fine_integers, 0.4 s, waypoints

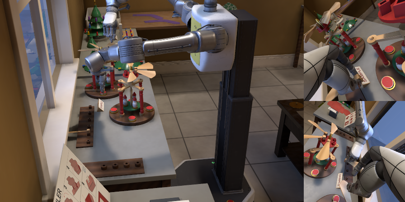R 544 -260 371, 0 0 -100, 35 94 0, 10, tips 16 32 134, 17 69 136, 7 47 80, -11 44 71. L 617 -47 161, 3 -1 -100, 14 99 -1, 2, tips 16 -37 134, 18 -63 135, 7 -48 68, -11 -47 60. Base. Camera 543 1747 1015, -9 -88 -47, -99 12 -2
54448,-25966,37070,-5501,-30884,-21,975,1551,3199,13402,1671,6908,13573,720,4680,8004,-1090,4364,7117,61742,-4714,16080,2155,31059,-128,189,1641,-3730,13372,1778,-6264,13541,720,-4814,6822,-1071,-4703,6020,0,0,0

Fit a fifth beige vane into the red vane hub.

54412,-25948,37115,-5503,-30891,-13,871,1564,3176,13406,1675,6867,13568,715,4685,8020,-1088,4364,7127,54896,-4526,25798,5688,30430,-188,3,1729,-4766,13081,1897,-5306,13173,718,-4812,6808,-1071,-4711,6022,1,-6,-1
